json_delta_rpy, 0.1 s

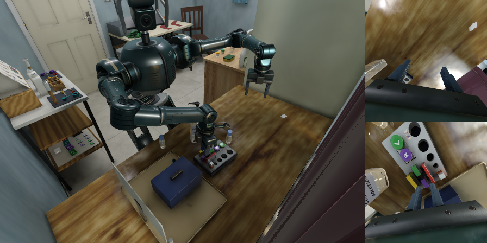R 456 -68 98, 0 -1 -100, 91 -42 0, 23. L 476 297 233, 0 0 -100, 88 47 0, 78. Base. Camera 799 -509 744, -56 52 -65, 71 71 -5

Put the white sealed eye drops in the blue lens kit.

{"right": {"position": {"x": -12.9, "y": -15.8, "z": 1.9}, "rotation": {"roll": 0.0, "pitch": -0.1, "yaw": -9.8}, "grip": 0.24}}
